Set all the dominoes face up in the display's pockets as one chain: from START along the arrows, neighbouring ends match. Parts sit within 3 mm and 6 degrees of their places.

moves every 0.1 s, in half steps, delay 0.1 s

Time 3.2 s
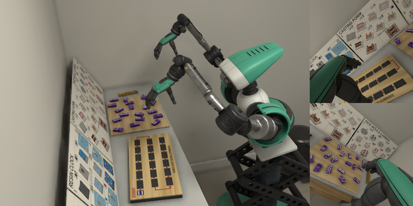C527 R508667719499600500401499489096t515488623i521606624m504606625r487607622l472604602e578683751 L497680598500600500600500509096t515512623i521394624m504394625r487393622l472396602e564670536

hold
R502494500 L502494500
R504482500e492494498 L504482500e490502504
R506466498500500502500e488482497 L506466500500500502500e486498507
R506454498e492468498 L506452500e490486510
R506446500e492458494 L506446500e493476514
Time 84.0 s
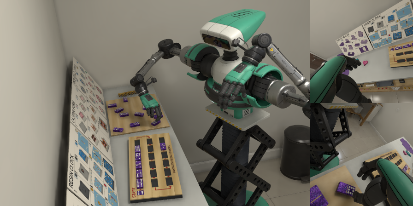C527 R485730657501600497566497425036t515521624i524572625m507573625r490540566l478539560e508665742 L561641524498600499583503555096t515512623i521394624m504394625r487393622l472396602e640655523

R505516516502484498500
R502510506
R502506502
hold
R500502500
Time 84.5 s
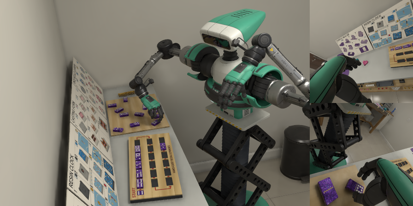C527 R486734660502600498575497434036t515521624i524572625m507573625r490540566l478539560e507665741 L561641524498600499583503555096t515512623i521394624m504394625r487393622l472396602e640655523

hold
hold
R498506500500498500500
R496514500
R496520500
R498520502
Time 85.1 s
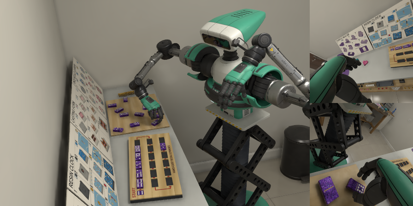C527 R486735660502600498576497435036t515521624i524572625m507573625r490540566l478539560e506665741 L561641524498600499583503555096t515512623i521394624m504394625r487393622l472396602e640655523

R500514500
R500508500
R500504500
hold
hold
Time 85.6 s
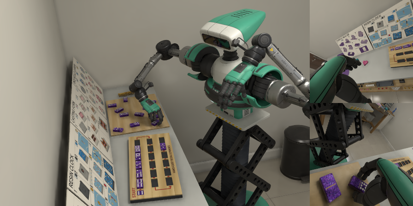C527 R485739660502600498576497435036t515521624i524572625m507573625r490540566l478539560e505666740 L561641524498600499583503555096t515512623i521394624m504394625r487393622l472396602e640655523

hold
Rt500505500i500495500m500495500
Rt500510500
Ri500495500m500495500
Rt500503500i500495500m500494500
Rt500498500i500495500
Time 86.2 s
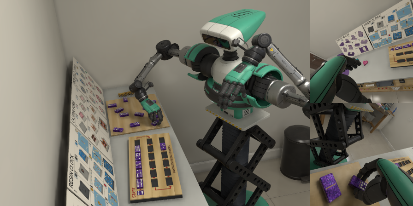C527 R485739660502600498576497435024t515529624i524568626m507568626r490540566l478539560e505666740 L561641524498600499583503555096t515512623i521394624m504394625r487393622l472396602e640655523

Rt501511497i499494499m499494498r500500499l501500499
Rt502525491i498491496m499491495r500500497l501500497
Rt503532488i498489496m499489495
R500490500t503527490m500489495r500500497
R500474500t503527490i499486496m500487495r500500497l501500498
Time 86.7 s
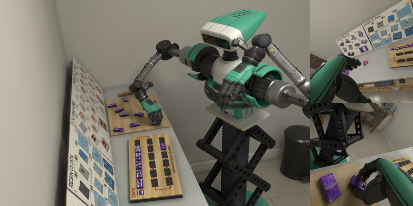C527 R485739660502600498576497435020t516531623i523566625m506566625r490540563l479539557e505666740 L561641524498600499583503555096t515512623i521394624m504394625r487393622l472396602e640655523

R496464492500496500500t502526490l501500498
R491464480500490500500t502525491i498487496m499488495r500500497l501500498
R480468457500480500500t502523491i498488496r500500497l500500498
R471472437500472500500t502522493i498489497m499489496l500500498e431498439
R460478416498462500500t502521493m500490496r500501497l500500498e416492412
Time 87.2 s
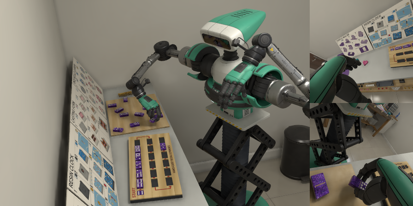C527 R483731655502600498582497443020t515530624i523566625m506565625r490540559l479539554e502666737 L562641525498600499583503555096t515512623i521394624m504394625r487393622l472396602e640655523

R453486402496454502500l500501498
R449496391494450500500t501521493i499489497
R447500387492448500500i499490497r499501499
R451502395490452500500t501520493l500501499
R456506408490456500500m499491496r499502499e468508368
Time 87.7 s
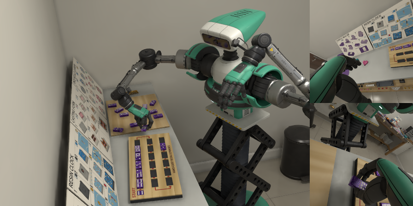C527 R470728628505600494598494481020t515530624i524566625m507566625r490541557l479540552e481666707 L561642524498600499583503555096t515512623i521394624m504394625r487393622l472396602e640654523

R466512426492464500500l500501499
R475514443492474500500
R482518463494482500500
R487516477496488500500
R494512490
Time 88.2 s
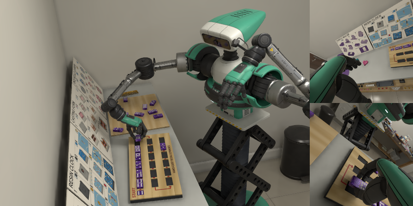C527 R463732612509599490599492507020t515530624i524566625m506566625r490543556l478542551e477669681 L561642524498600499583503555096t515512623i521394624m504394625r487393622l472396602e640654523

R498506498t502521493m500490496
R500502500
hold
R500500500
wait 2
R498502502502500500500
R494504502
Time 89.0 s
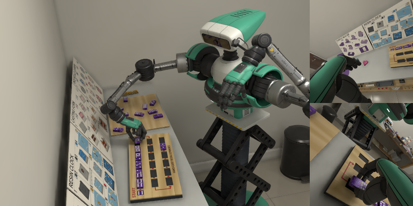C527 R463733611509599489599492509020t515530624i524566625m506566625r490543556l478542551e477670678 L561642524498600499583503555096t515512623i521394624m504394625r487393622l472396602e640654523

R496504500502498500500
R498504500502498500500
R500506500502500500500
R500508502
R498504502
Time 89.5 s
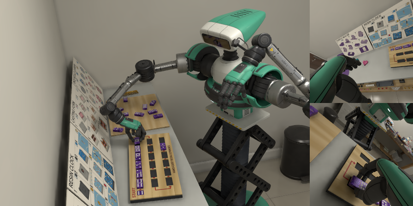C527 R462734611509599491599492509020t515530624i524566625m506566625r490543556l478542551e477671676 L561642524498600499583503555096t515512623i521394624m504394625r487393622l472396602e640654523

R498502502
R500502500506500504500
R502502498512500507500
R502502496516500509500
R502502496514500509500
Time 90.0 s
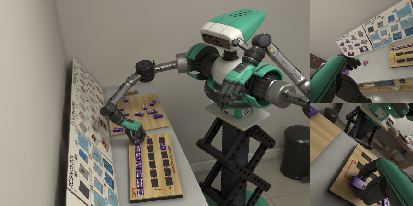C527 R462735612507600495599494509020t515530624i524566625m506566625r490543556l478542551e477671675 L561641524498600499583503555096t515512623i521394624m504394625r487393622l472396602e640654523

R500502498510500506500
R500500498
R500500500
hold
Rt502516496i499492498m500492498
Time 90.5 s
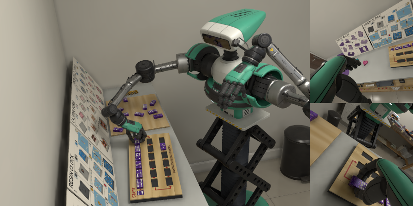C527 R462736611502600502600497508020t515530624i524566625m506566625r490543556l478542551e477670672 L561642524498600499583503555096t515512623i521394624m504394625r487393622l472396602e640654523

Rt501505498i500497499m500497499
R500498500t500499500i500501500m500501500
Rt500499500i500501500
Rt500499500i500502500m500502500
Rt500498500i500502500m500502500
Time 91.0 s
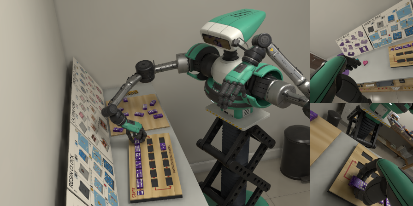C527 R462736611503600502600497508024t515528624i524567625m506567625r490543556l478542551e477670672 L561642524498600499583503555096t515512623i521394624m504394625r487393622l472396602e640654523

Rt500494500i500505500m500505500r500499501l500499501
R500496500t500494500r500499502
R500490500i500503500m500502500r500498506l501498505e498490498
R500476500r500499504l501499504e498484502
R502468504e498482508
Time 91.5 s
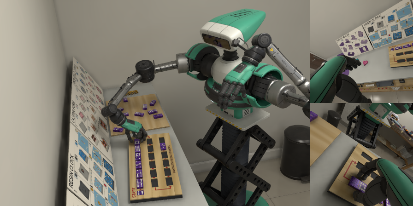C527 R462735611503600502600497508035t515522624i524572625m507572625r490541558l478540553e477669672 L561642524498600499583503555096t515512623i521394624m504394625r487393622l472396602e640654523

R507468516500508498500r500498503l501499503
R514478535500520498500r500498503
R523488559498536500500l501499503
R532496582498548500500r500500502l500500502
R541500606498560500500
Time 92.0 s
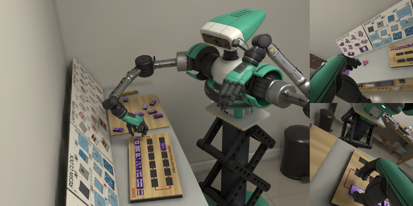C527 R465729618503600502600497495035t515522624i524573625m506572625r490539564l479538558e476666685 L561642524498600499583503555096t515512623i521394624m504394625r487393622l472396602e640654523

R546500620498568498500r500501501e559492683
R550498625498574498500r500501501e585492680
R552498623498574498500r500501501
R552498623498574498500
R552500621500572498500
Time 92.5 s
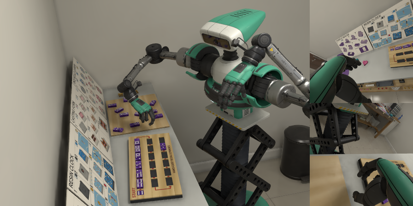C527 R476728647502600498580497440035t515522624i524573625m506572625r490540566l479539559e493665729 L561641524498600499583503555096t515512623i521394624m504394625r487393622l472396602e640654523

R545506610500566500500
R537512594500556500500e643500567
R528518573500544498500e616502542
R521518553500532498500
R512518533500520500500
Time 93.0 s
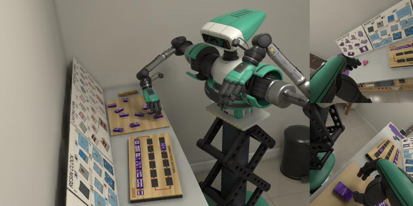C527 R487731673501600497537497407035t515522624i524573625m506572625r490540566l479539559e531665752 L562641525498600499583503555096t515512623i521394624m504394625r487393622l472396602e640655523

R507514518500510500500
R504510508
hold
hold
hold
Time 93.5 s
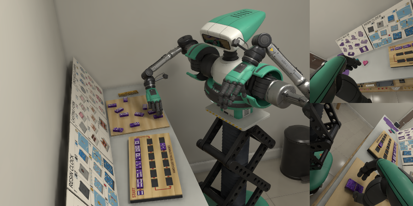C527 R489734678501600497528497404035t515522624i524573625m506572625r490540566l479539559e538664754 L561641524498600499583503555096t515512623i521394624m504394625r487393622l472396602e640655523

R498508502500502500500
R498516504
R500522504
R500522502502500500500
R500516500
R500508500500500500500
